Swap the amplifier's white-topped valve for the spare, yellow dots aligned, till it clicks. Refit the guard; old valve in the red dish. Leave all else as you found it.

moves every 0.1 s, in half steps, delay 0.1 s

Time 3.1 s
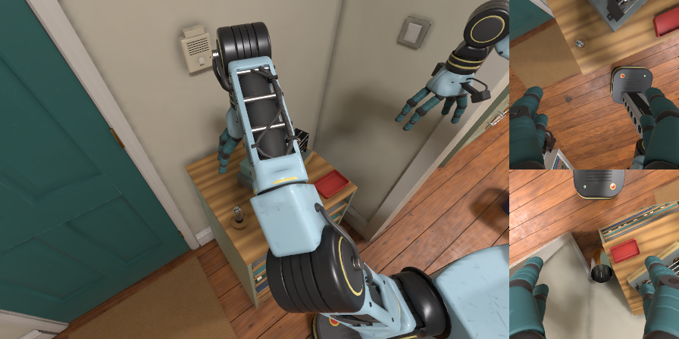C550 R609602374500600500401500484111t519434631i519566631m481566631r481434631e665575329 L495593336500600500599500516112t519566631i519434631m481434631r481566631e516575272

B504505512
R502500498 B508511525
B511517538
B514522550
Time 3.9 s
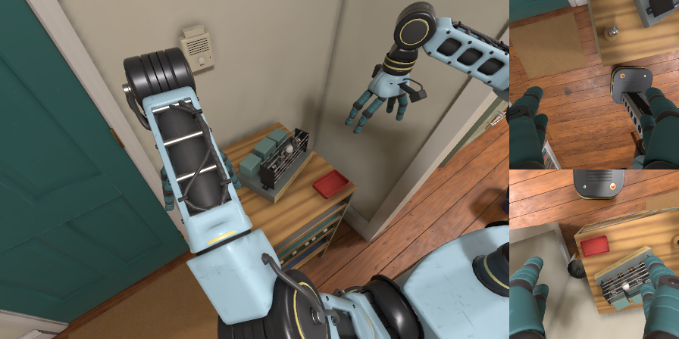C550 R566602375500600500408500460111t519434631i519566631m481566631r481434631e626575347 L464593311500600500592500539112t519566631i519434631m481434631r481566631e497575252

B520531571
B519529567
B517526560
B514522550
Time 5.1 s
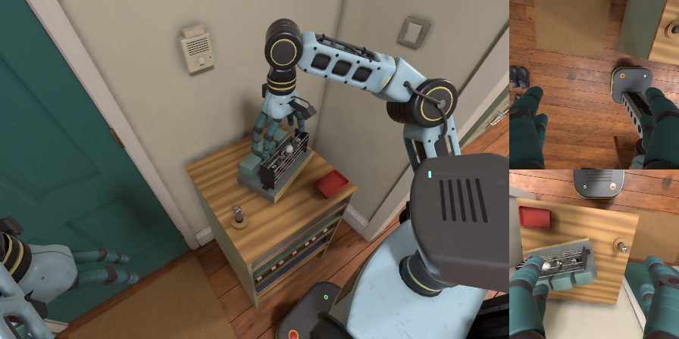C550 R511602361500600500425500434111t519434631i519566631m481566631r481434631e582575353 L434592269500600500575500566112t519566631i519434631m481434631r481566631e485575225

hold
hold
hold
hold
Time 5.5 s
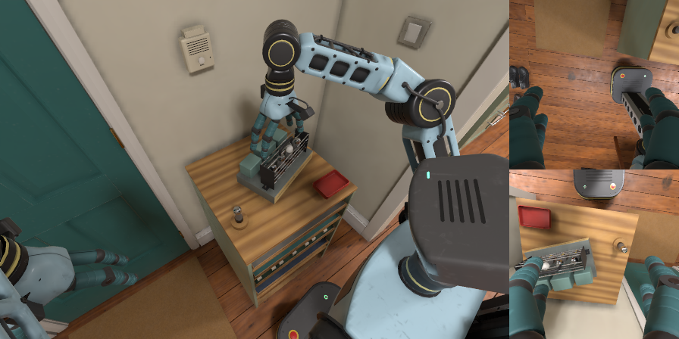C550 R511602361501600500425500434111t519434631i519566631m481566631r481434631e582575353 L434593269500600500575500566112t519566631i519434631m481434631r481566631e485575225

hold
R506512514500484500500t500503500i500497500m500497500r500503500e504512522
R512526532500464500500t500512500i500488500m500488500r500512500e512518540
R519542554500444500500t500512500
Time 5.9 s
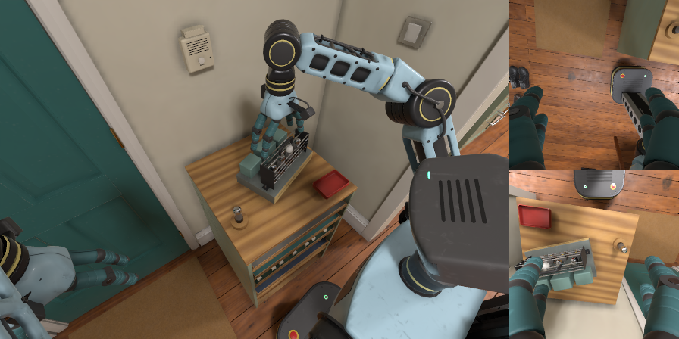C550 R511604363501600500431500427107t519439632i519562632m481562632r481438632e583576356 L434593268500600500575499566112t519566631i519434631m481434631r481566631e485575225

R523552566500430500500t500511500i500489500m500489500r500511500
R525558572500422500500t500511499i500490499m500490499r500510499
R525560572500420500500t500511500i500489500m500489500r500511500e526530550
R525558572500420502500t500511500i500489500m500489500r500511500e526526542
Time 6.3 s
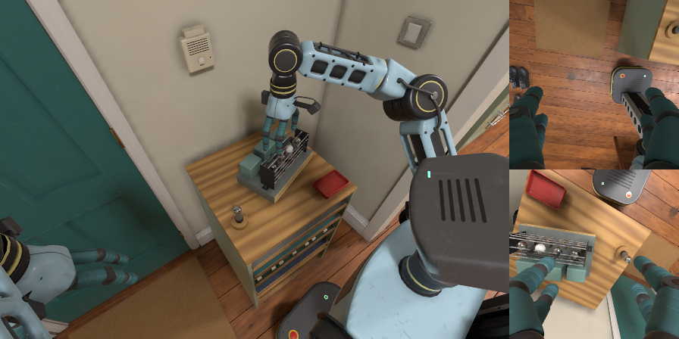C550 R515612374501600500465500406081t519452631i519550631m481550631r481450631e587581367 L434593269500600500575500566112t519566631i519434631m481434631r481566631e485574225

R525558572502420502500t500512500i500488500m500488500r500512500e524528540
R525558574502420500500t500512500i500489500m500489500r500511500e520534540
R525560574502420500500t500512500i500489500m500489500r500511500e516538540
R523560574502418500500t500512500i500488500m500488500r500512500e514540538
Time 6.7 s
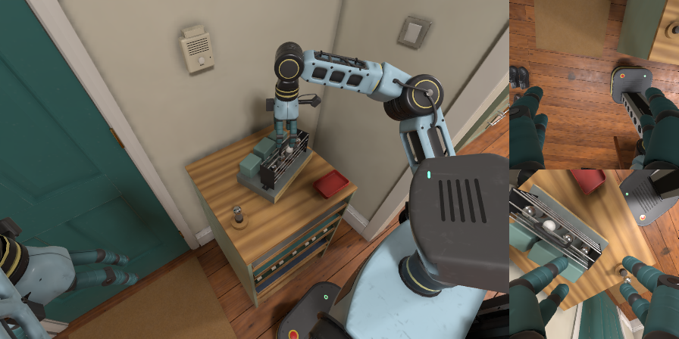C550 R519624389500600500521500402050t519469631i519535631m481535631r481465631e592587374 L434593269500600500575500566112t519566631i519434631m481434631r481566631e485575225

R523560574502420500500t500505500i500488500m500488500r500512500e514540536
R523556570502422500500t500505500i500494500m500494500r500506500e512540532
R523552566500428500500t500501500e510542530
R519544554500438500500t500509498i500489497m500489497r500511497
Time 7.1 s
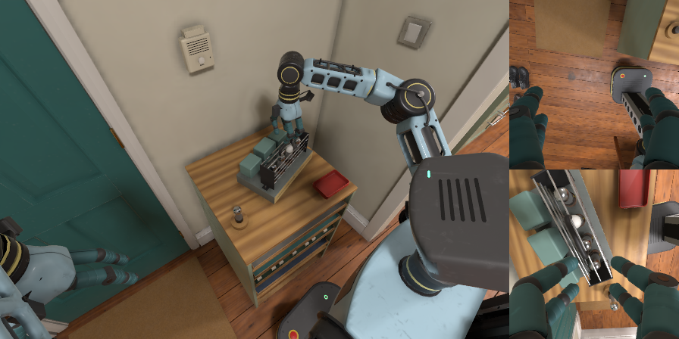C550 R522634401500600500560500420034t519476631i519526631m481526631r481474632e594594380 L434593269500600500575500566112t519566631i519434631m481434631r481566631e485575225

R514536544502452500500t500501499i500498499m500498499r500502499
R510522526502472500500t500499500i500499500m500499500r500501500
hold
hold
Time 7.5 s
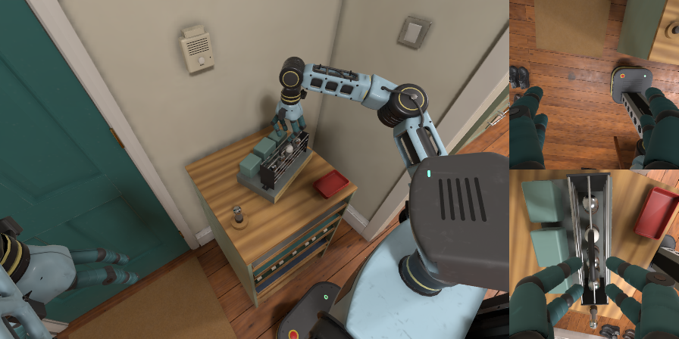C550 R524640408500600500579499439029t519477631i519522631m481522631r481478631e595598382 L434593269500600500575500566112t519566631i519434631m481434631r481566631e485574225

hold
hold
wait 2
R504498498
hold
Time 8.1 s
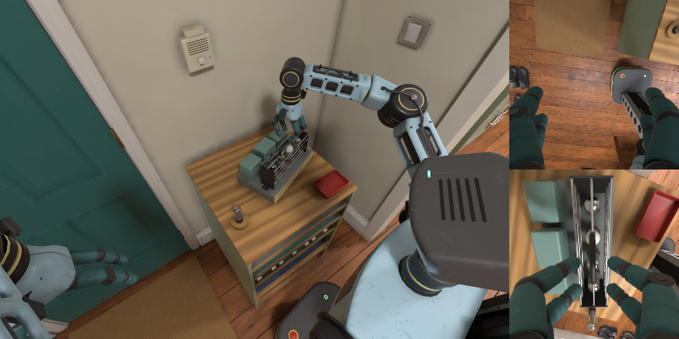C550 R524640408500600500579500439030t519477631i519523631m481523631r481477631e595598382 L434593269500600500575500566112t519566631i519434631m481434631r481566631e485574225

hold
hold
R502514500500498502500t500504500i500496500m500496500r500504500
R500530500t500508498i500487496m500487496r500513496
R498542500t500503500i500497500m500497500r500503500
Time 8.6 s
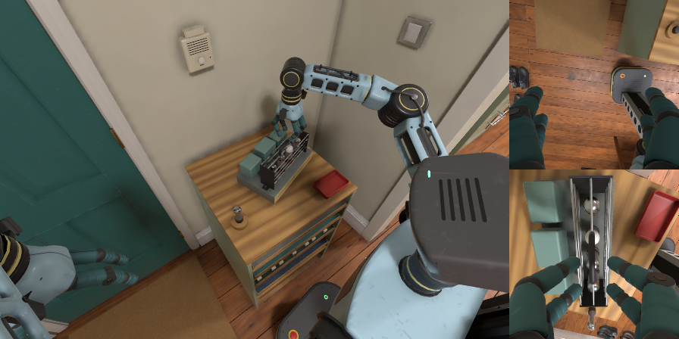C550 R524641408500600500580500439026t519479631i519521631m481521631r481479631e596599383 L434593269500600500575500566112t519566631i519434631m481434631r481566631e485574225

R500544500500498500500t500510497i500484495m500484495r500516495
R500540500t500499501i500504502m500504502r500496502
R502538498
R502532498t500495502
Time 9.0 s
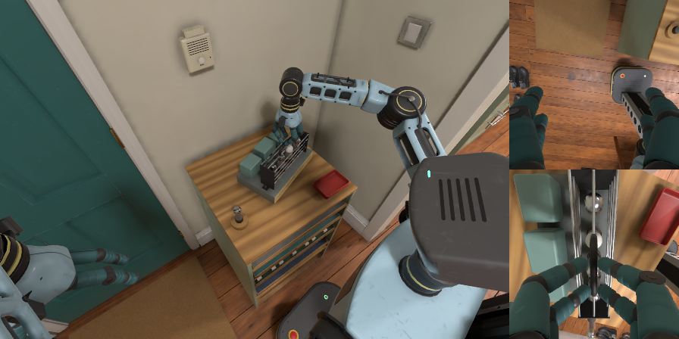C550 R523650408500600500580500440015t519483630i519515630m481515630r481485630e596602385 L434593269500600500575500566112t519566631i519434631m481434631r481566631e485574225

R502526500i500504501m500504501r500496501
R502516500e502500498
Re498498498
hold
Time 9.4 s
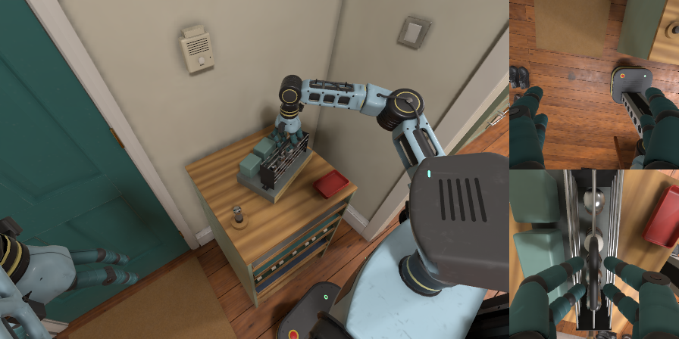C550 R523653408500600500580500440021t519481631i519519631m481519631r481481631e597603385 L434593269500600500575500566112t519566631i519434631m481434631r481566631e485575225

hold
Rt500505500i500495500m500495500r500505500
hold
Rt500505500i500495500m500495500r500505500
Rt500505500i500495500m500495500r500505500
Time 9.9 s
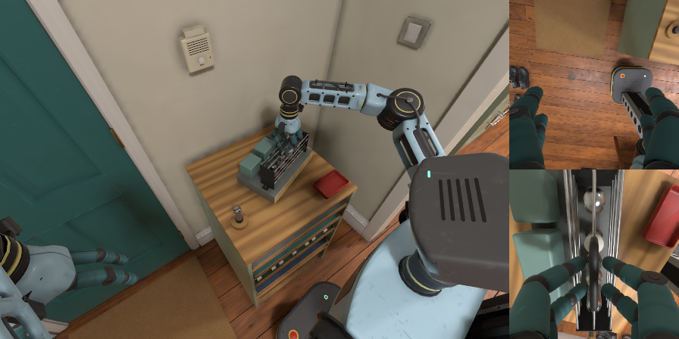C550 R523653408500600500580500440012t519486631i519515631m481515631r481485631e597603385 L434593269500600500575500566112t519566631i519434631m481434631r481566631e485574225

Rt500505500i500495500m500495500r500505500
Rt500505500i500495500m500495500r500505500
Rt500505500i500495500m500495500r500505500
Rt500505500i500495500m500495500r500505500
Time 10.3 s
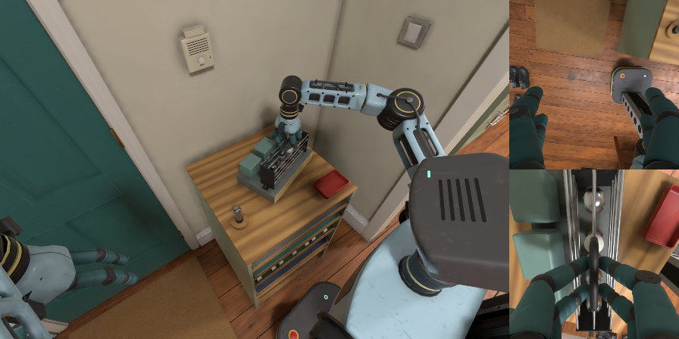C550 R523653408500600500580500440001t519492631i519509631m481509631r481491631e597603385 L434593269500600500575500566112t519566631i519434631m481434631r481566631e485574225

Rt500501500i500499500m500499500r500501500
R504494500t500504498i500493497m500494497r500506497
R504488498t500505498m500494497r500506497
R502474498t500507497i500490496m500490496r500510496
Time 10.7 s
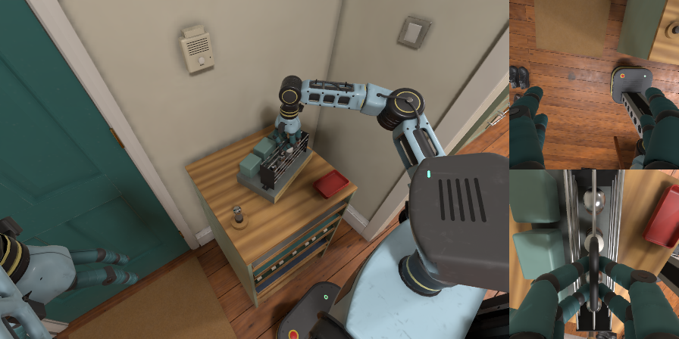C550 R523653408500600500580500440000t519494631i519507631m481506631r481494631e597603385 L434593269500600500575500566112t519566631i519434631m481434631r481566631e485575225

R502456498t500509496i500486494m500487494r500513494
R502434498
R502416496i500488494
R502404490500502500500e482466476
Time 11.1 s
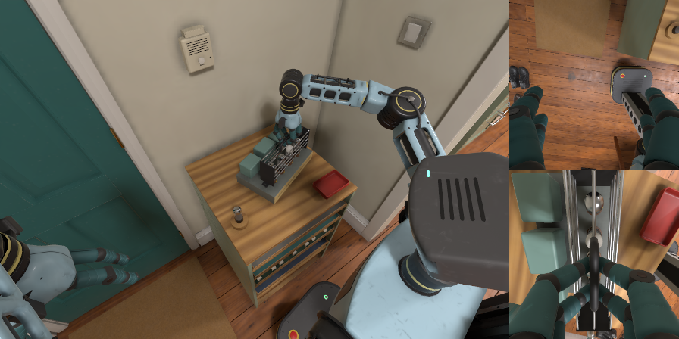C550 R523643408500600500580500440000t519495631i519505631m481505630r481495630e595600383 L434593269500600500575500566112t519566631i519434631m481434631r481566631e485574225

R504402480e482462474
R504412460500506500500e490462474
R503430438500510500500
R501454414500514500500
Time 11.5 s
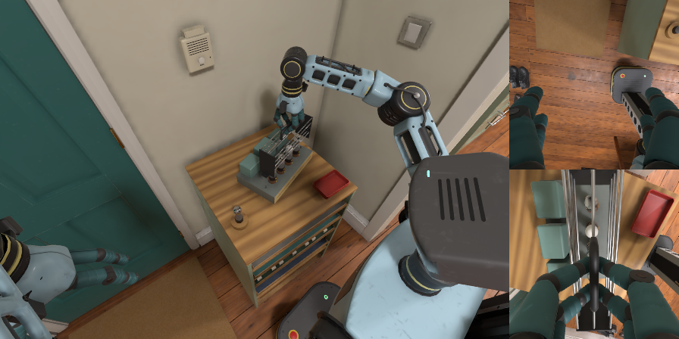C550 R523627402499600500578500437000t519495631i519505630m481505630r481495630e594593379 L434593269500600500575500566112t519566631i519434631m481434631r481566631e485575225

R501478398500516500500
R503504390500516500500e520482492
R503526390498516500500e518486494
R503550398498516500500e514494498
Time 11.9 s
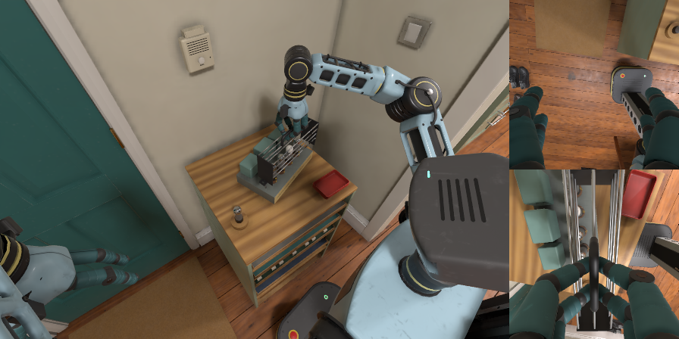C550 R523626386499600501572501431000t519495631i519505630m481505630r481495630e598589377 L434593269500600500575500566112t519566631i519434631m481434631r481566631e485575225

R503570408498514500500e508502504
R503588420498512500500e502510510
R501600428498510500500e496516512
R501606438498510500500e490520512
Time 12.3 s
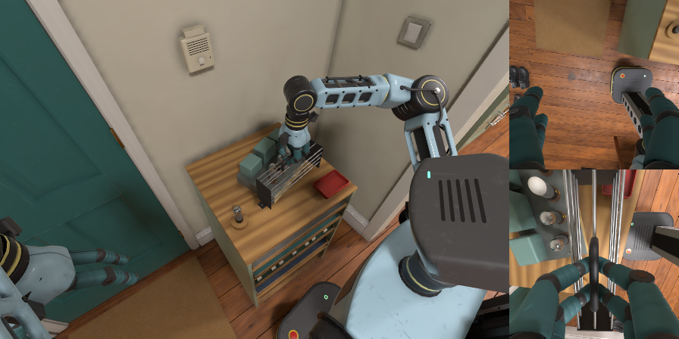C550 R523639370500600501566501425000t519495631i519505630m481505630r481495630e599590378 L434593269500600500575500566112t519566631i519434631m481434631r481566631e485574225

R504606448498508500500e486522512
R504598460498506500500e486520510
R504588470e484522510
R504570482498502502500e486520508
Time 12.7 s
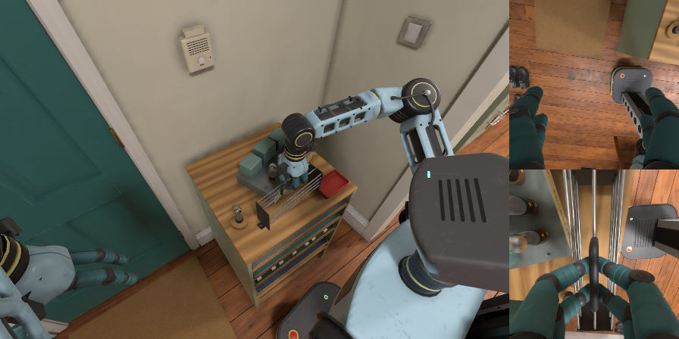C550 R523659361500600501563501422000t519495631i519505630m481505630r481495630e596594380 L434593269500600500575500566112t519566631i519434631m481434631r481566631e485575225

R504554490498502502500e490516508
R504534494
R504518496
R502506498
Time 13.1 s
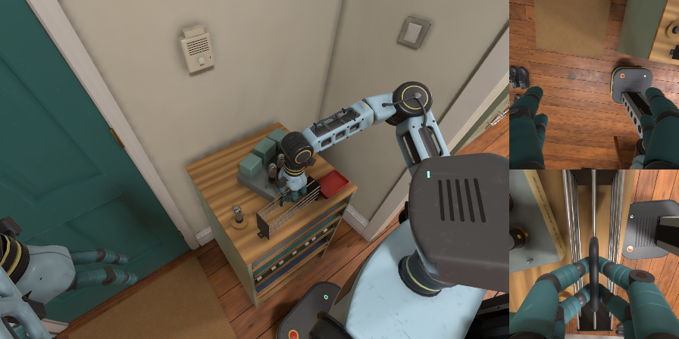C550 R523667360500600500562500421000t519495631i519505630m481505630r481495630e595596381 L434593269500600500575500566112t519566631i519434631m481434631r481566631e485574225

R502502500
R502500500
Ri500488494
hold
R502500500i500488494
Rt500501498i500496497m500496497r500504497
Rt500489500i500510500m500510500r500490500
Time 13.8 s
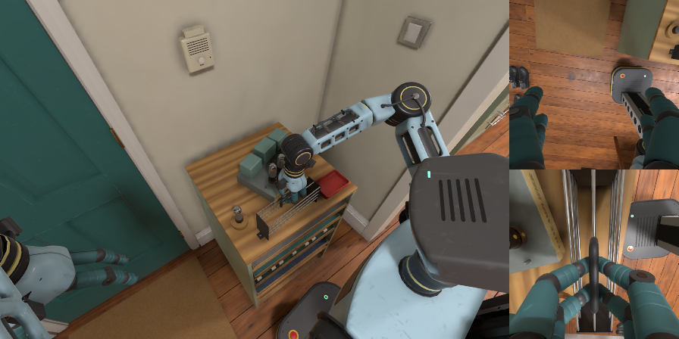C550 R523668360500600500562500421000t519495631i519506631m481506630r481494630e595596381 L434593269500600500575500566112t519566631i519434631m481434631r481566631e485574225

Rt500481501i500519501m500519501r500481501
Rt500482501i500518501m500518501r500482501
hold
Ri500506500m500506500
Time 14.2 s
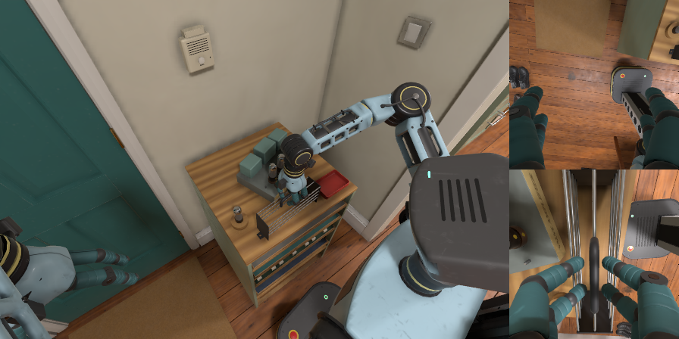C550 R523668360500600500562500421029t519477631i519522631m481522631r481478631e595596381 L434593269500600500575500566112t519566631i519434631m481434631r481566631e485574225

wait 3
R504498500
hold
R504494498
R502484498
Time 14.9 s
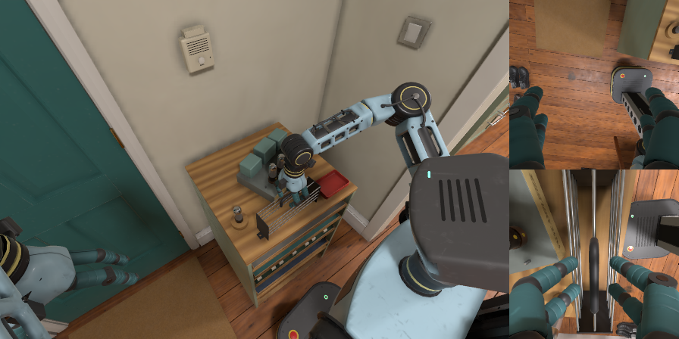C550 R523668360500600500562500421035t519474631i519525631m481525631r481475631e595596381 L434593269500600500575500566112t519566631i519434631m481434631r481566631e485574225

R502466500
R502440506500504500500
R504424518500510500500e514478490
R503436556500528500500e518484494
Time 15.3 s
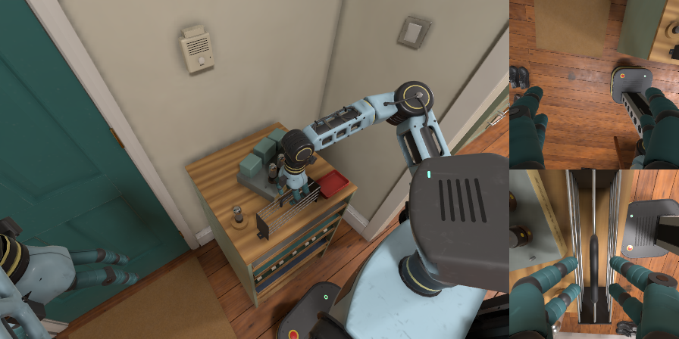C550 R523660360500600500561500421035t519474631i519525631m481525631r481475631e597594380 L434593269500600500575500566112t519566631i519434631m481434631r481566631e485574225

R503460594500546500500e518498502
R503480622500558500500e514510508
R503490632500562500500e506512508
R503494634500564500500e496512506
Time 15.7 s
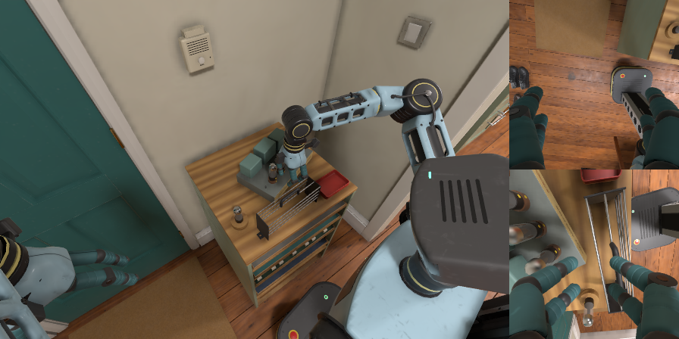C550 R523653380500600499532499405035t519474631i519525631m481525631r481475631e600594381 L434593269500600500575500566112t519566631i519434631m481434631r481566631e485575225

R503494634502564500500
R503500634502564500500
R503510628502562500500
R503536610504554500500
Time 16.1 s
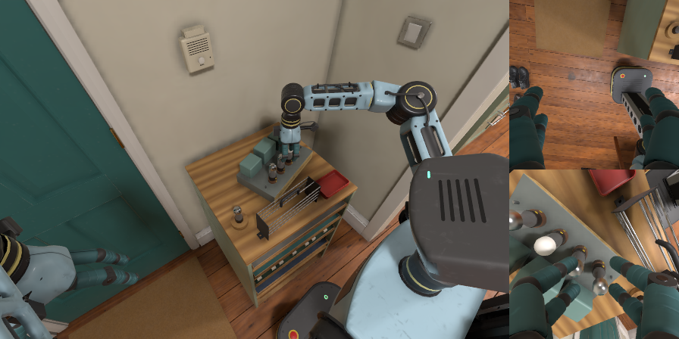C550 R523652401500600499498499400035t519474631i519525631m481525631r481475631e597598382 L434593269500600500575500566112t519566631i519434631m481434631r481566631e485575225

R505556586504542500500e472530510
R504562552504526500500e480524508
R502552524
R502542506
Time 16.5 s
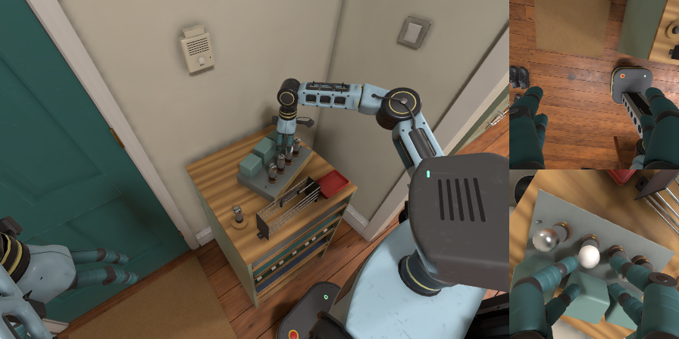C550 R523662415500600499474499403035t519474631i519525631m481525631r481475631e594602384 L434593269500600500575500566112t519566631i519434631m481434631r481566631e485575225

R502534500
R502522500
hold
hold
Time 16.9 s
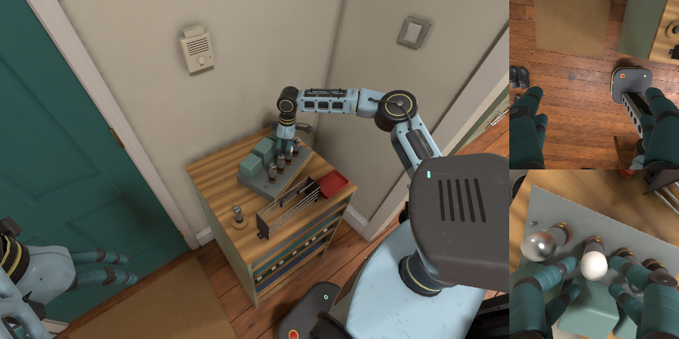C550 R523667415500600500474500403035t519474631i519525631m481525631r481475631e594604385 L434593269500600500575500566112t519566631i519434631m481434631r481566631e485575225

hold
hold
Rt500512500i500488500m500488500r500512500
hold
Rt500504499i500494499m500495499r500505499
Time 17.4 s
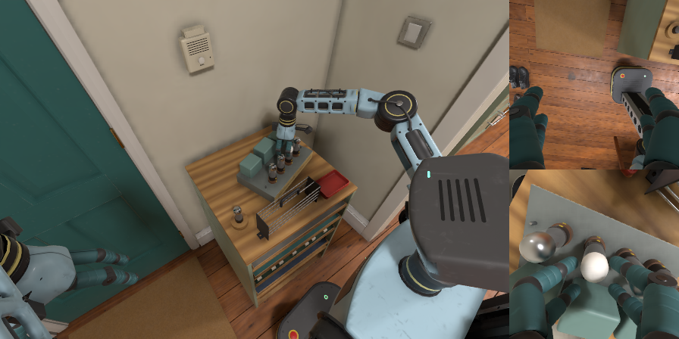C550 R523667415500600500474500403024t519481632i519521632m481518631r481482631e594604385 L434593269500600500575500566112t519566631i519434631m481434631r481566631e485575225

R502500498t500512494i500479490m500482491r500518491
Rt500524487i500462477m500468480r500532480
Rt500531482i500454467m500462471r500538471
Rm500472478r500528478
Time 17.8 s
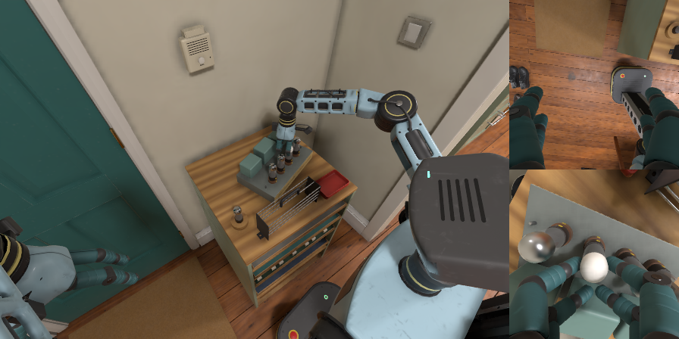C550 R523667415500600500474500403021t519482630i519519631m481505625r481495625e594604385 L434593269500600500575500566112t519566631i519434631m481434631r481566631e485575225

Rt500532482i500454466m500470477r500530477
R502494500
R502486500
R502478498
R502470498
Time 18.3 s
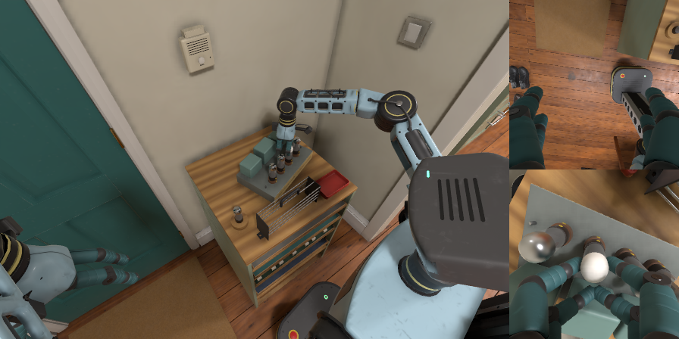C550 R523665415499600500474500403021t519482630i519519631m481505626r481495626e594604385 L434593269500600500575500566112t519566631i519434631m481434631r481566631e485575225

R504460498
R502442500
R502416500
R502392498
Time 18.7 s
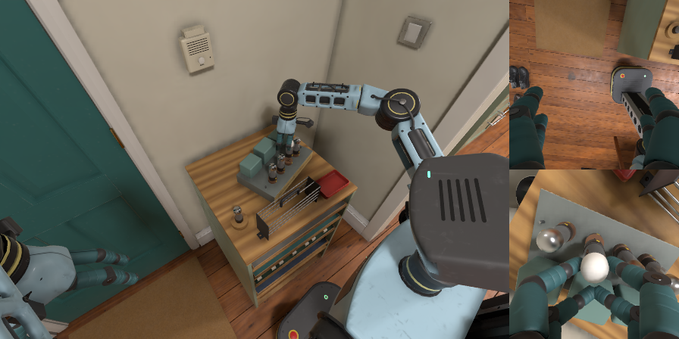C550 R523656415500600500474500403021t519482630i519519631m481505626r481495626e594601383 L434593269500600500575500566112t519566631i519434631m481434631r481566631e485575225

R516388492500496502500
R538402484500486504500e532464488
R570438475500476506500
R598476467502464508500
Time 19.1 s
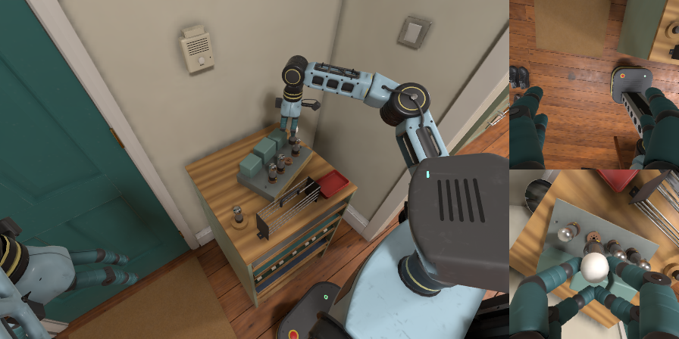C550 R531638412497600501483500401021t519482630i519519631m481505626r481495626e600595381 L434593269500600500575500566112t519566631i519434631m481434631r481566631e485575225

R616510459500458510500
R622530455498454512500e652538505
R622542455498454512500e646556497
R620546453496454512500e638572489
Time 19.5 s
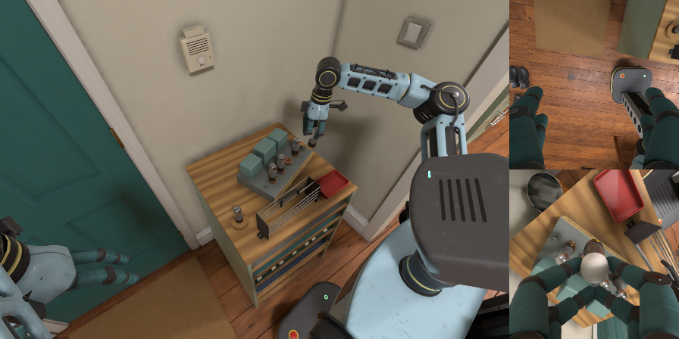C550 R552643405488599500511501401021t519482630i519519631m481505626r481495626e627601382 L434593269500600500575500566112t519566631i519434631m481434631r481566631e485575225

R618546453496454512500e628586479
R616546455494454510500
R606542459494458508500
R588536465494466506500
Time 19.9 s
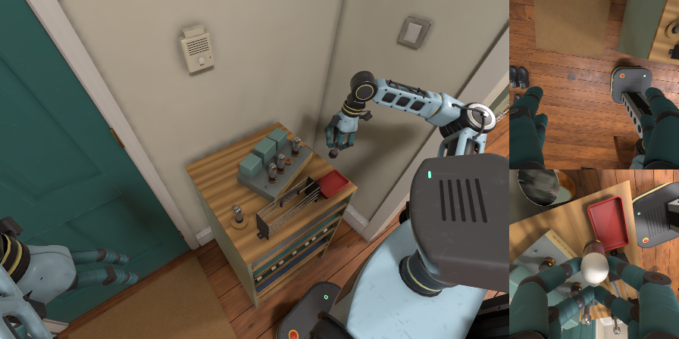C550 R571651398482598494537501407021t519482630i519519631m481505626r481495626e648617378 L434593269500600500575500566112t519566631i519434631m481434631r481566631e485575226

R560526475496476504500
R532514486
hold
hold
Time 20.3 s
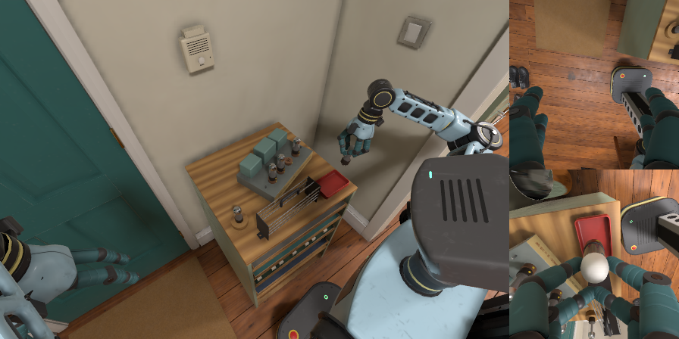C550 R577653395481598491544500410021t519482630i519519631m481505626r481495626e654625374 L434593269500600500575500566112t519566631i519434631m481434631r481566631e485575226

hold
hold
R494514494494500512500
R486530492486500528500
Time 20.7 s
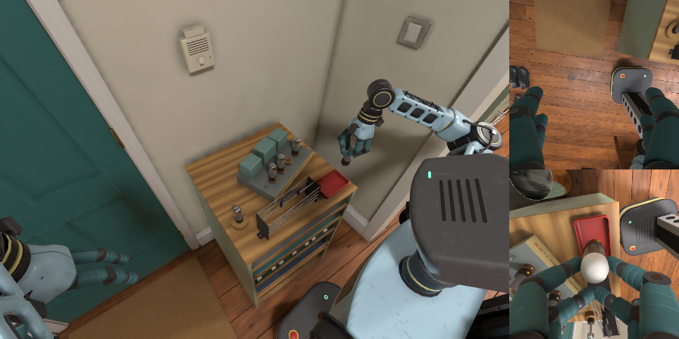C550 R576655395478597489544500410021t519482630i519519631m481505626r481495626e655626374 L434593269500600500575500566112t519566631i519434631m481434631r481566631e485575226

R476550488478500544500
R470564486475500554500
R468578484475500556500
R472588486476500550500t500531483i500453465
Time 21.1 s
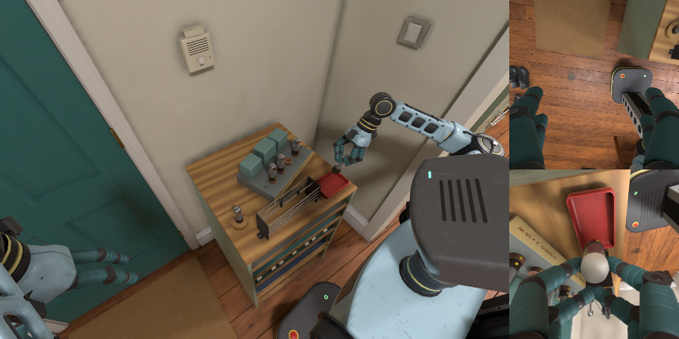C550 R570665393453585476544499410021t519482630i519519631m481505626r481495626e661636368 L434593269500600500575500566112t519566631i519434631m481434631r481566631e485575226

R482584490484500536500e520526470
R490574494490502522500e512508482
R498558496e508496490
R502544498e504494496
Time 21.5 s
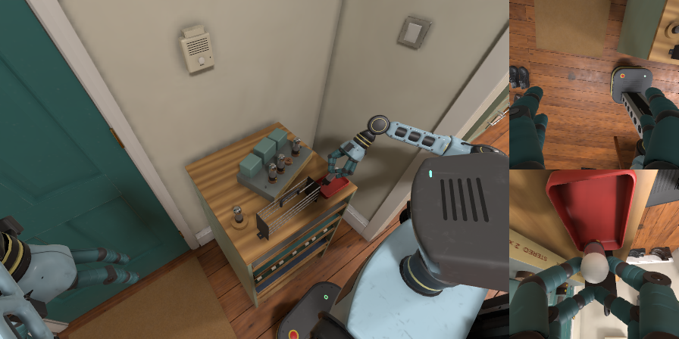C550 R567679391439573469544499410021t519482630i519519631m481505626r481495626e663639364 L434593269500600500575500566112t519566631i519434631m481434631r481566631e485574225

R510534502e504496496
R518528506
R520524508
R520524508
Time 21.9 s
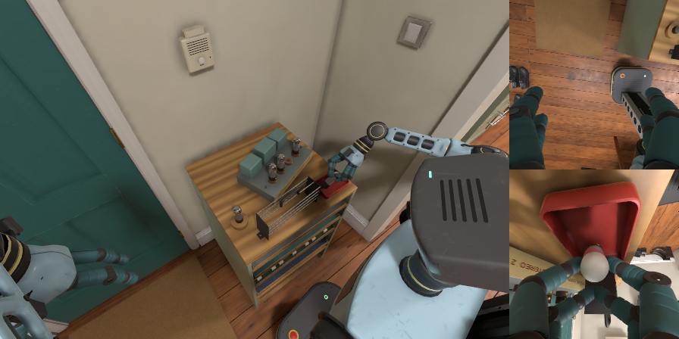C550 R570683392439573470544500410021t518482630i519519631m481505626r481495626e664639363 L434593269500600500575500566112t519566631i519434631m481434631r481566631e485575226

R516526506
R512530504
R508530502
R506526500
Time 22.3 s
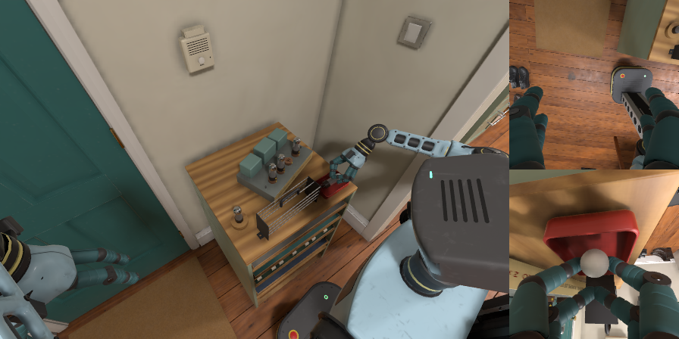C550 R572688394439573470544500410020t518483630i519519631m481505626r481495626e665639362 L434593269500600500575500566112t519566631i519434631m481434631r481566631e485575226

R504516500
hold
hold
R500502498
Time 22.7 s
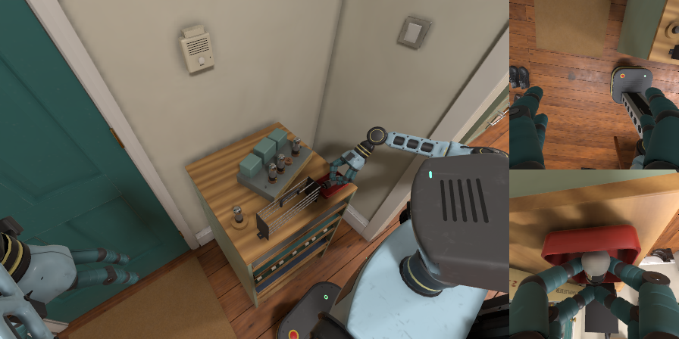C550 R572690394439573470544500410017t518483629i519517630m481505626r481495626e665639362 L434593269500600500575500566112t519566631i519434631m481434631r481566631e485575226

hold
R500500498t500523490i500463477m500476484r500524484
Rt500508497i500486494m500491495r500509495
Rt500499500i500501500m500501500r500499500
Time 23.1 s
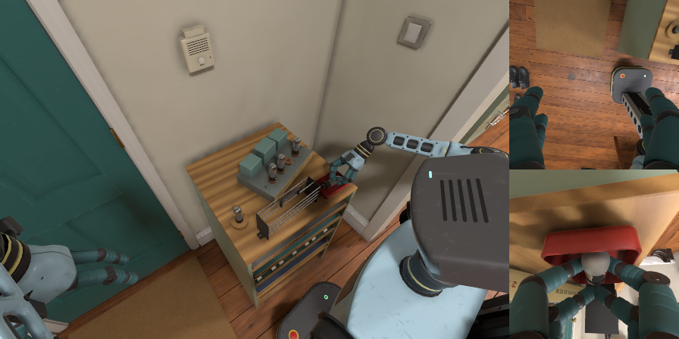C550 R572690394439573470544500410018t518483630i519518631m481505626r481495626e665639363 L434593269500600500575500566112t519566631i519434631m481434631r481566631e485575226

Rt500497500i500503500m500503500r500497500
Rt500495500i500504500m500504500r500496500
Rt500494501i500505500m500511503r500488503
Rt501494501m500513504r500487504
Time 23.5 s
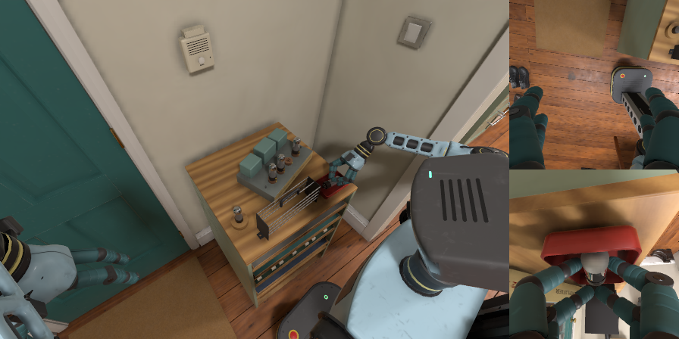C550 R572690394439573470544500410030t518477630i519523631m481513628r481487628e665639363 L434593269500600500575500566112t519566631i519434631m481434631r481566631e485575226

Rt501498501i500502500m500512504r500488504
Ri500501500m500508502r500492502
Rm500505501r500495501
R500498498i500501500
